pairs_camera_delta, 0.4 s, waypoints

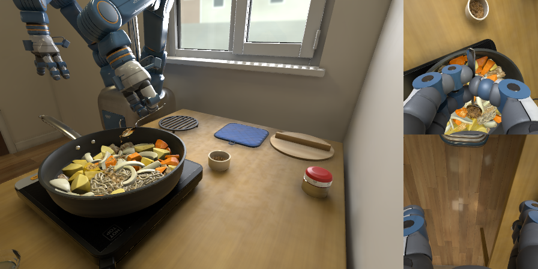R -533 -220 719, -2 91 42, 85 23 -47, 115, tips 0 -72 116, 15 70 117, -15 70 117. L -132 -66 519, 43 85 31, 60 -1 -80, 0, tips 0 9 108, 15 -7 112, -15 -8 111. Camera 353, 2 -91 -42

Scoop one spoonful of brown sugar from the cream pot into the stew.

L: position x=-18 y=-3 z=+0 rotation rx=-1.5 ry=+7.1 rz=-16.5 thumb thumb_x=+0 thumb_y=-2 thumb_z=-2 index index_x=+0 index_y=+2 index_z=-2 middle middle_x=+0 middle_y=+2 middle_z=-2
